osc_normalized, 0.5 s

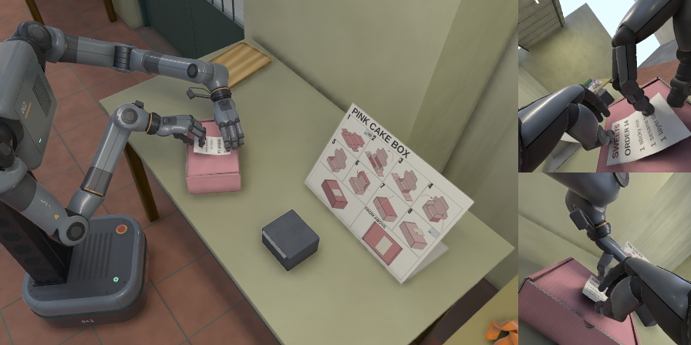R 536 1 120, 42 3 -91, 91 2 42, 17, tips 17 29 124, 25 63 124, 6 63 124, -14 63 121. L 637 -20 108, 11 -41 -91, -21 88 -42, 25, tips 17 -27 123, 25 -68 124, 6 -68 124, -14 -68 121. Base. Camera 638 -958 1107, 6 63 -77, 99 -10 0

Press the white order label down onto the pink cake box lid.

[-0.149, -0.001, -0.001, 0.002, -0.095, 0.001, 0.66, -0.001, 0.006, 0.001, 0.000, 0.000, 0.000, 0.000, 0.000, 0.000, 0.000, 0.000, 0.000, 0.000, 0.000, 0.000, 0.000, 0.000, 0.000, 0.11, -0.002, 0.011, -0.003, 0.000, 0.000, 0.000, 0.000, 0.000, 0.000, 0.000, 0.000, 0.000, 0.000, 0.000, 0.000]
